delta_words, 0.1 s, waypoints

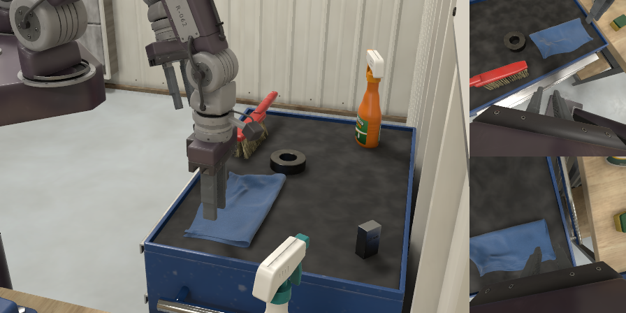R -36 556 884, 0 100 0, -35 0 -94, 31. L -113 494 1237, 23 91 -36, -84 0 -54, 25. Camera 626, 0 46 89, 100 0 0

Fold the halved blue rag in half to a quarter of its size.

R down 11 away 1 ccw 1 L tipaway 0
